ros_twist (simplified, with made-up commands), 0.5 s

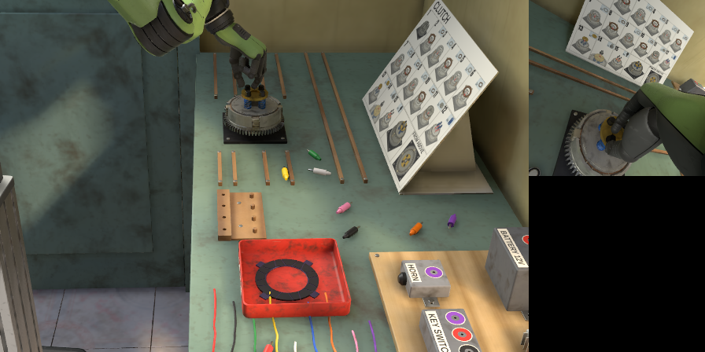R 378 -506 109, -1 0 -100, -22 -97 0, 5, tips 15 32 124, 17 61 126, 6 44 64, -10 42 57. Base. Camera -1148 -604 814, 85 3 -53, 5 -100 3

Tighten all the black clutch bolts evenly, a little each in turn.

twist: {linear: {x: -0.035, y: -0.002, z: 0.034}, angular: {x: -0.07, y: 0.08, z: 0.14}}
gripper: {position: 0.007}
thumb: {thumb_x: 0.000, thumb_y: 0.000, thumb_z: 0.000}
index: {index_x: -0.002, index_y: 0.002, index_z: 0.000}
middle: {middle_x: 0.000, middle_y: 0.000, middle_z: 0.013}
ring: {ring_x: 0.000, ring_y: -0.004, ring_z: 0.017}
cmd_vel: {linear: {x: 0.000, y: 0.000}, angular: {z: 0.000}}
